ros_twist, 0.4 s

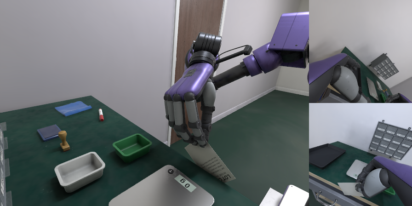R 681 -381 107, 5 34 -94, 100 0 5, 0, tips 27 70 216, 36 92 219, 7 92 218, -22 88 213, -49 92 191. L 636 68 182, 23 -97 -11, -96 -24 11, 168, tips 26 18 216, 37 -182 218, 7 -183 219, -22 -184 213, -49 -181 180. Camera 1084 -145 389, -62 -70 -36, -76 65 2

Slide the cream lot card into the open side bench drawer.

right_twist: {linear: {x: -0.001, y: 0.000, z: -0.113}, angular: {x: 0.00, y: 0.00, z: 0.00}}
right_gripper: {position: 0.000}
right_thumb: {thumb_x: 0.000, thumb_y: 0.000, thumb_z: 0.000}
right_index: {index_x: 0.000, index_y: 0.000, index_z: 0.000}
right_middle: {middle_x: 0.000, middle_y: 0.000, middle_z: 0.000}
right_ring: {ring_x: 0.000, ring_y: 0.000, ring_z: 0.000}
right_little: {little_x: 0.000, little_y: 0.000, little_z: 0.000}
left_twist: {linear: {x: 0.000, y: 0.000, z: 0.000}, angular: {x: 0.00, y: 0.00, z: 0.00}}
left_gripper: {position: 0.168}
left_thumb: {thumb_x: 0.000, thumb_y: 0.000, thumb_z: 0.000}
left_index: {index_x: 0.000, index_y: 0.000, index_z: 0.000}
left_middle: {middle_x: 0.000, middle_y: 0.000, middle_z: 0.000}
left_ring: {ring_x: 0.000, ring_y: 0.000, ring_z: 0.000}
left_little: {little_x: 0.000, little_y: 0.000, little_z: 0.000}
